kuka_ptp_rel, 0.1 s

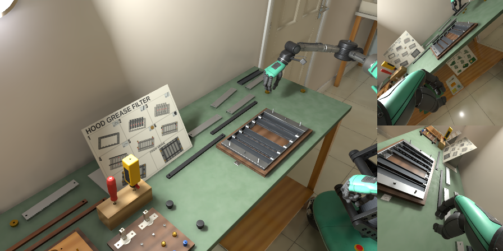R joints 73 79 -53 100 92 -64 -10, 541 -368 96, 0 0 -100, 89 46 -1, 16, tips 15 31 125, 24 62 125, 7 62 126, -10 40 66, -21 39 59. L joints 88 88 -62 97 116 -77 -42, 471 405 155, 0 0 -100, -63 78 0, 8, tips 15 -35 124, 24 -58 125, 6 -59 125, -10 -40 66, -22 -39 59. Torso joints 195. Base. Camera 1041 1055 991, -4 -78 -62, -100 4 1

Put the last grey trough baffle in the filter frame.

R: PTP_REL {A1 -0.10, A2 0.24, A3 0.18, A4 -2.39, A5 -3.01, A6 -0.11, A7 4.51}
L: GRIP(8.3)
